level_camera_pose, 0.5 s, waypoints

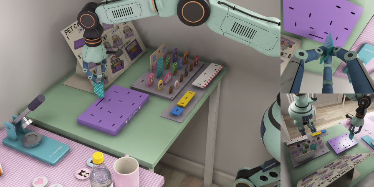R -188 829 1301, 0 100 1, -64 1 -77, 0, tips 0 -9 146, 5 5 145, -5 5 145. Base. Camera 981, -2 57 82, 100 4 0
R453707575500600501436501423000t500500500i500500500m500500500 B500500500

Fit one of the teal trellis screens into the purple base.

R445716565499600501452500412022t500522486i475484478m524485479
